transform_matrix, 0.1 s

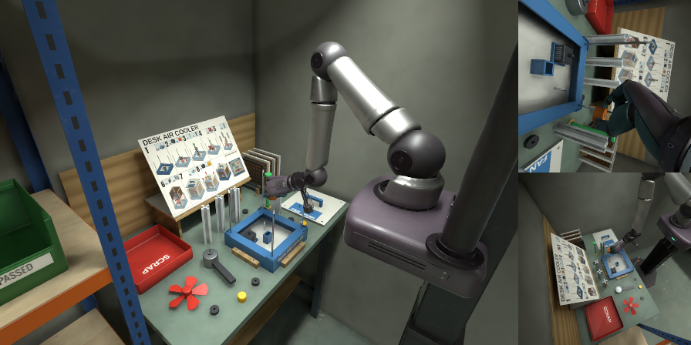R 511 -85 161, 51 -50 -69, 70 71 0, 13, tips 15 26 124, 15 64 125, 7 45 63, -10 42 57, -22 41 52. Base. Camera -15 675 735, 55 -70 -46, -78 -62 1
matrix: -0.496 0.700 0.514 0.511 0.486 0.714 -0.503 -0.085 -0.719 0.001 -0.695 0.161; gripper: 0.013; thumb: 0.015 0.026 0.124; index: 0.015 0.064 0.125; middle: 0.007 0.045 0.063; ring: -0.010 0.042 0.057; little: -0.022 0.041 0.052
base: 0.000 0.000 0.000

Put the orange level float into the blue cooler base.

matrix: -0.488 0.712 0.504 0.522 0.495 0.702 -0.512 -0.054 -0.719 -0.001 -0.695 0.098; gripper: 0.000; thumb: 0.015 0.031 0.123; index: 0.015 0.060 0.124; middle: 0.007 0.044 0.066; ring: -0.010 0.042 0.058; little: -0.021 0.041 0.053
